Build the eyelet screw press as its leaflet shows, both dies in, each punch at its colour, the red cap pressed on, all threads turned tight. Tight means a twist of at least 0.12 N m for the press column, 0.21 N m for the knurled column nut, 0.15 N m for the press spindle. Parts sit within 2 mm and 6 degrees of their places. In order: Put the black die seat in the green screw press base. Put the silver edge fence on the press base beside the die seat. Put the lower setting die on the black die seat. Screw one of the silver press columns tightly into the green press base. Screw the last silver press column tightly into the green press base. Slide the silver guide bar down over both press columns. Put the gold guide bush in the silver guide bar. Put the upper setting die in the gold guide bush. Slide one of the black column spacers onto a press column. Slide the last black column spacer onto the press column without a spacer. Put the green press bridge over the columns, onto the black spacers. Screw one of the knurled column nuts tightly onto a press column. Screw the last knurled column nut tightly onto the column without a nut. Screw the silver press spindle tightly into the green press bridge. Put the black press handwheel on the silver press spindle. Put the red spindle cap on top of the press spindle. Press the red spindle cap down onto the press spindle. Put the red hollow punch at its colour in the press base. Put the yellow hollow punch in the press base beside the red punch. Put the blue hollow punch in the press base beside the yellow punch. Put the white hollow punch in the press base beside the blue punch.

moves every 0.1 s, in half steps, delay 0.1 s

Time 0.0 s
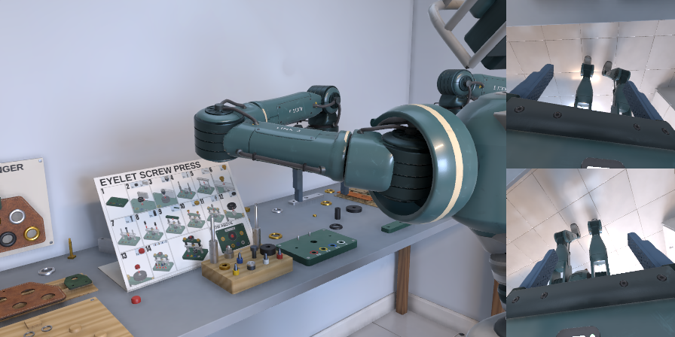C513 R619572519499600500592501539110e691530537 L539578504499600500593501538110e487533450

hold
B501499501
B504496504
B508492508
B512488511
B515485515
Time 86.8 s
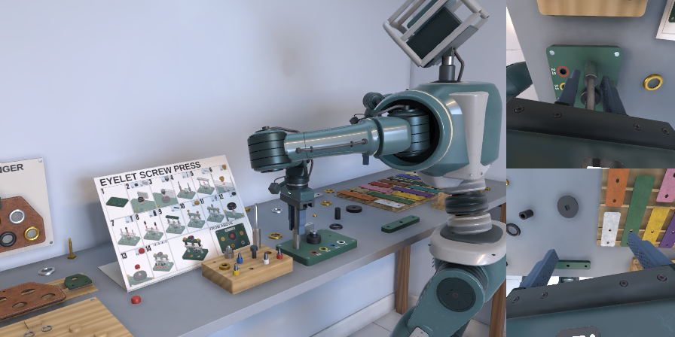C513 R610593662500600500559500580110e685543668 L530621563499600498457501590034e510549493

L498456501500496500500
L494434499500488500500
Re498500501 L489418497500480500500e500458486
L475412494500474500500
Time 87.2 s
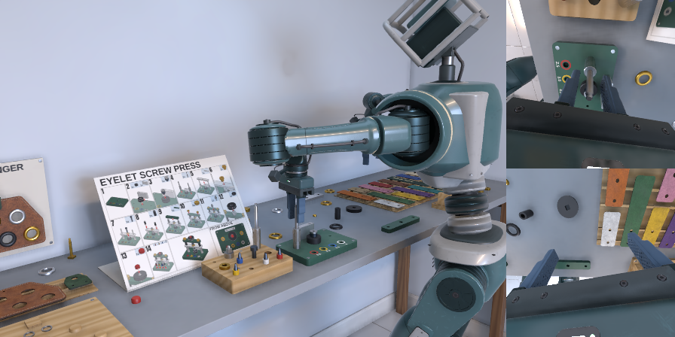C513 R610593662500600500559500580110e685543668 L529608562499600498449501586034e510543491

L456416490502470499500
L434436485502468499500
L417458481502468499500
L415476480500470500500
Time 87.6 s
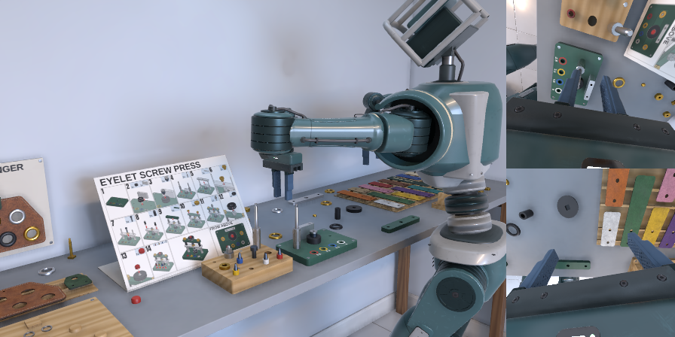C513 R610593662500600500559500580110e685543668 L516594559500600500431500572034e512538484

L423486482500476500500
L439502486500482500500
L453514489501486502500
L475514494
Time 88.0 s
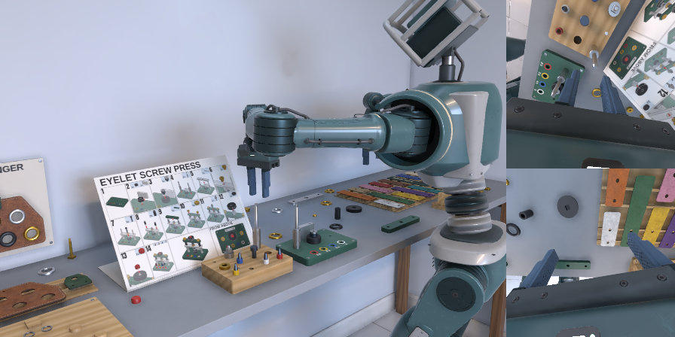C513 R610593662500600500559500580110e685543668 L502593556500600500420500561034e513538481

hold
L500500500
hold
L500502500
L502510499
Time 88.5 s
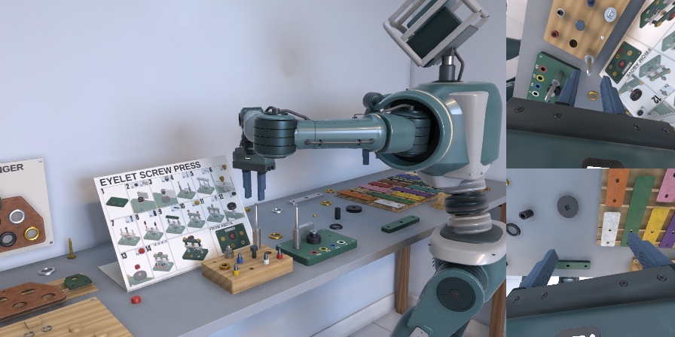C513 R610593662500600500559500580110e685543668 L501594555500600500420500560034e513539481

L505522497498500501500
L503534498
L502544499
L499554498e499512503
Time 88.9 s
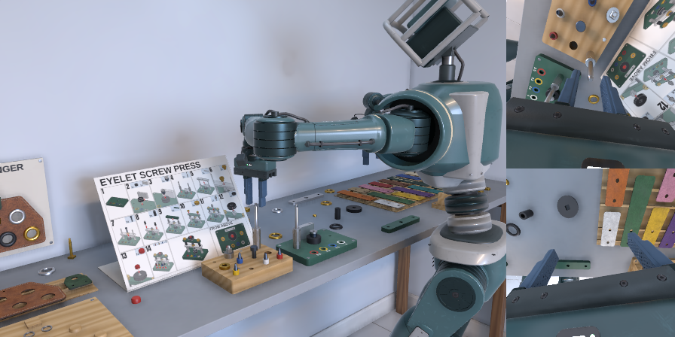C513 R610593662500600500559500580110e685543668 L501603555499600499420500560034e513541481

L499560498
L500556500
L500548500
L500538500
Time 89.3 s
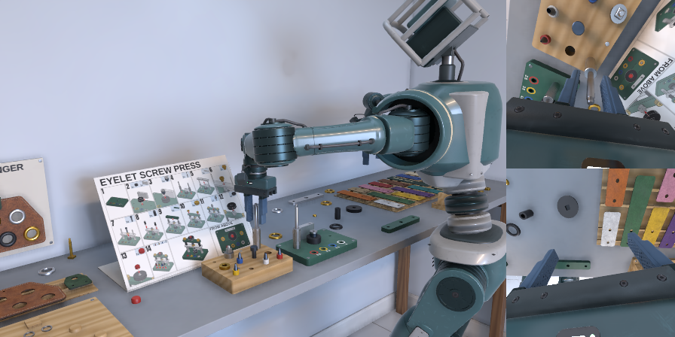C513 R610593662500600500559500580110e685543668 L501613555499600499420500560034e512545482

L500530500
L500516500
hold
hold
